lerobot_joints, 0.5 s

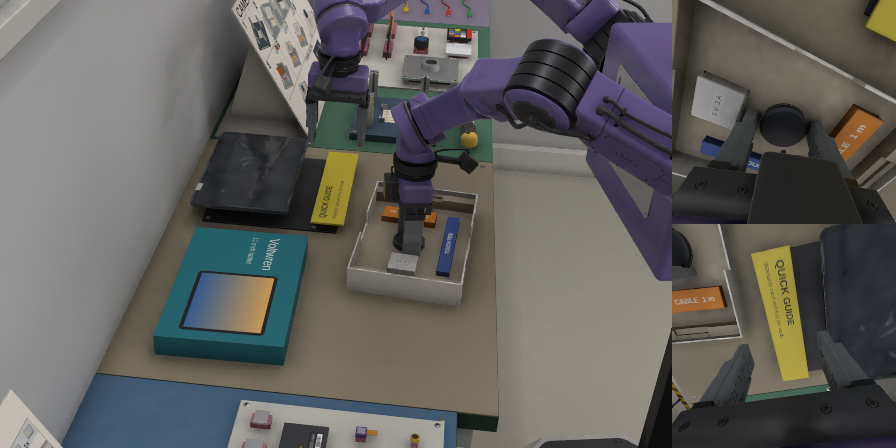R joints 130 46 45 97 89 89 -67, 527 -270 131, 0 0 -100, 98 -21 0, 72. L joints 121 -15 50 84 -29 -62 87, 419 -111 26, 0 0 -100, -4 -100 0, 59. Torso joints 681. Base. Camera 676 1182 919, -9 -83 -55, -100 9 3
{"right_j1.pos": 129.7, "right_j2.pos": 46.3, "right_j3.pos": 44.9, "right_j4.pos": 97.0, "right_j5.pos": 89.2, "right_j6.pos": 88.5, "right_j7.pos": -67.4, "right_grip.pos": 77, "left_j1.pos": 120.6, "left_j2.pos": -15.1, "left_j3.pos": 50.0, "left_j4.pos": 84.2, "left_j5.pos": -29.2, "left_j6.pos": -62.2, "left_j7.pos": 87.3, "left_grip.pos": 63, "t1.pos": 681.3, "forward.pos": 0.0, "left.pos": 0.0, "turn_left.pos": 0.0}

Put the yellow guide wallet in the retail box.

{"right_j1.pos": 125.0, "right_j2.pos": 42.9, "right_j3.pos": 46.6, "right_j4.pos": 96.2, "right_j5.pos": 89.6, "right_j6.pos": 84.5, "right_j7.pos": -62.8, "right_grip.pos": 77, "left_j1.pos": 124.9, "left_j2.pos": -12.9, "left_j3.pos": 52.5, "left_j4.pos": 85.9, "left_j5.pos": -25.7, "left_j6.pos": -65.8, "left_j7.pos": 87.5, "left_grip.pos": 63, "t1.pos": 681.3, "forward.pos": 0.0, "left.pos": 0.0, "turn_left.pos": 0.0}
